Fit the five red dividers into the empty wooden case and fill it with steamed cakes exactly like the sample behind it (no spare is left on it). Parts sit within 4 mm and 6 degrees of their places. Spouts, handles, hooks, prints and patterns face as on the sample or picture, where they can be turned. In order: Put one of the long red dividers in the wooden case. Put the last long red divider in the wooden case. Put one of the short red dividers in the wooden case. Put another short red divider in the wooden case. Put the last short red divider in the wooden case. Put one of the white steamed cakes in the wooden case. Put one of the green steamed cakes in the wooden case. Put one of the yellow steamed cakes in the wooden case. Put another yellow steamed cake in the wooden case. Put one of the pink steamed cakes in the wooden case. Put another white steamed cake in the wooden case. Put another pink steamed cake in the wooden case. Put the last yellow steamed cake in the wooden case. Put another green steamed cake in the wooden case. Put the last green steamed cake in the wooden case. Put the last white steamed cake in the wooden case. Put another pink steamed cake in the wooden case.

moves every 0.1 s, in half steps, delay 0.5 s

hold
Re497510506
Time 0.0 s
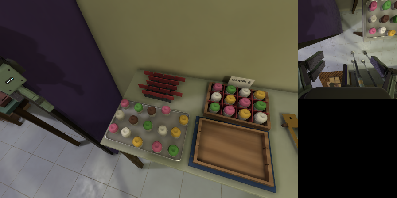C555 R401582311500600500591500458120e355550239

Re494524513
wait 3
B502498502
B511493508
B524484518
B536477526
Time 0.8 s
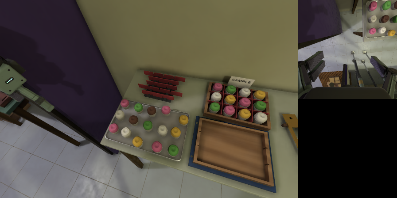C555 R401582311500600500591500458120e355553241

B543472531
B542473530
B536477526
B524485518
hold
hold
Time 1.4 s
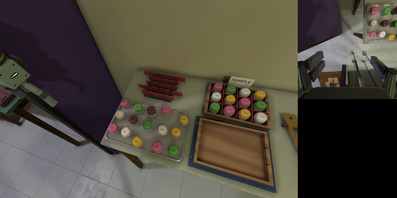C555 R403582316500600500593500462120e360553244

hold
hold
hold
hold
R502500500500500500460
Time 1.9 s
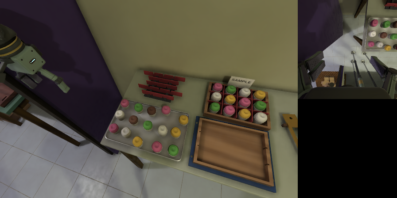C555 R407582326500600500595500469120e369553250

R511504504500506500460
R525510510500514500460
R545520520500522500460
R562528527500530500460
R570532530500536500460e515512553
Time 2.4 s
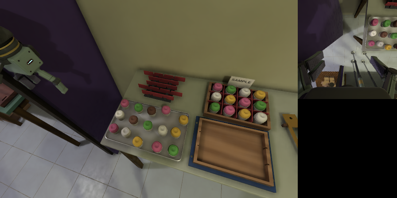C555 R406582325500600500595500469120e368553250

R574534531500538500460e519510556
R574534529500538500460e521514558
R572534528500536500460e523516559
R572532530500536500460e527514557
R574532531500536498464
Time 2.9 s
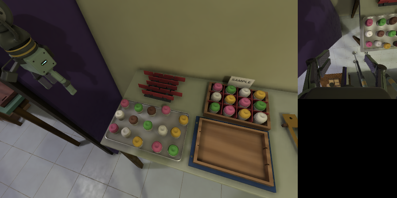C555 R417587330500600500588500452087e371556260

R574532531502536498500
R572532530502536500500
R572532530500536500500
R572534528500538498500e542514554
R572534530500538498500
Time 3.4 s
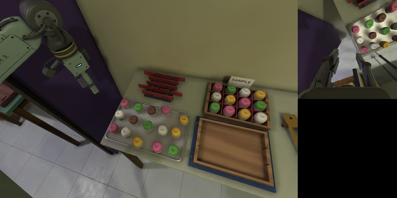C555 R435595337500600499568500427045e377558273

R574532531502538500500
R572532530502536500500
R572532528500536500500
R572532528500536498500e557512544
R574534531502536498500
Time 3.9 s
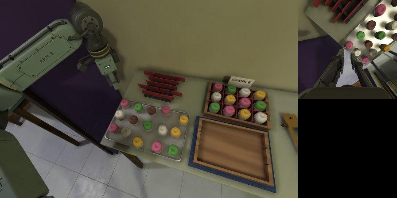C555 R454604345500600499540499408019e387563288

R572534530502536498500
R572538528500538500500
R564544527502536500500
R557550524502534498500
R536544514500526498500e530518515
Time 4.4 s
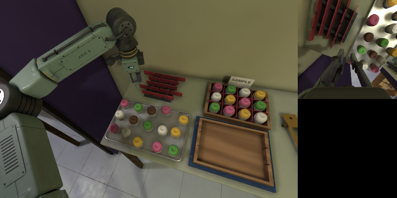C555 R474613352500600499506499400019e402568302

R517534507500518500500
R504516503502508500500
hold
hold
R500500500
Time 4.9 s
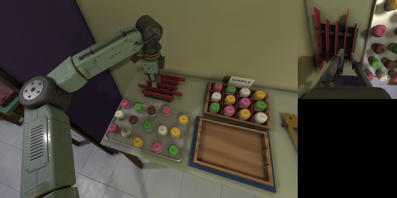C555 R492624359500600500473500404019e417575311

hold
hold
hold
R500502500
hold
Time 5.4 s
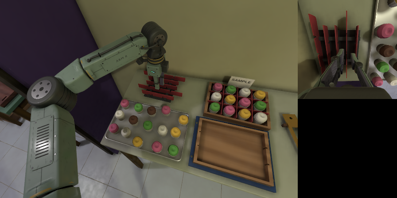C555 R495628360500600500465500406019e419576311

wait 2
R502510500
R504524503
R504534503
R500536500
R500526498
R500514500
hold
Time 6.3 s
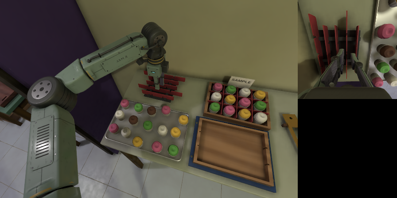C555 R495629360500600500466500406019e419577312

hold
R500500500500500500482
hold
hold
hold
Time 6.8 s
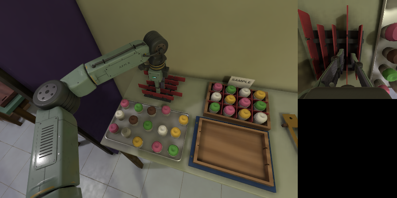C555 R495636360500600500466500406019e419581312

hold
hold
hold
hold
hold
